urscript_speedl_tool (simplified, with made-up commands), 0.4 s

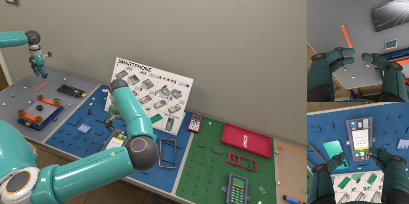R -82 753 675, -1 100 2, -91 -2 41, 56, tips 0 -37 145, 12 36 147, -12 36 147. L -564 786 1076, -3 100 -1, 75 1 -66, 14, tips 0 17 129, 12 -15 130, -12 -15 130. Base. Camera 881, 6 65 76, 100 -9 0

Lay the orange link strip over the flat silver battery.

right: speedl(in_tool([0.000, 0.000, 0.000, 0.00, 0.00, 0.00]), a=5)
right: rq_move(142)
right: set_thumb([0.000, 0.000, 0.000])
right: set_index([0.000, 0.000, 0.000])
right: set_middle([0.000, 0.000, 0.000])
left: speedl(in_tool([-0.005, -0.059, 0.109, 0.00, 0.03, -0.74]), a=5)
left: rq_move(231)
left: set_thumb([0.000, -0.002, 0.001])
left: set_index([0.000, 0.000, 0.000])
left: set_middle([0.000, -0.001, 0.003])
set_base([0.000, 0.000, 0.000])
